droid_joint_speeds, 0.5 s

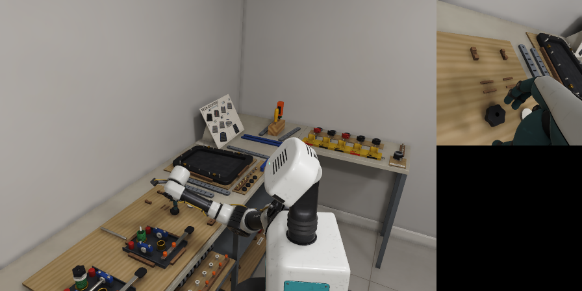R joints 32 42 78 8 -88 55, 492 -611 893, 0 1 -100, 37 -93 -1, 56, tips 15 11 124, 24 82 125, 6 82 125, -10 40 66, -21 39 60. Torso joints 300. Base. Camera 126 631 1773, 12 -90 -42, -99 -14 2

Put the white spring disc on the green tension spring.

[0.15, 0.09, -0.67, -0.11, 0.24, 0.32, 0.41, 0.000, 0.000, 0.000, 0.000, 0.000, 0.000, 0.000, 0.000, 0.000, 0.000, 0.000, 0.000, 0.000, 0.000, 0.000, 0.000, 0.000, 0.000, 0.000]
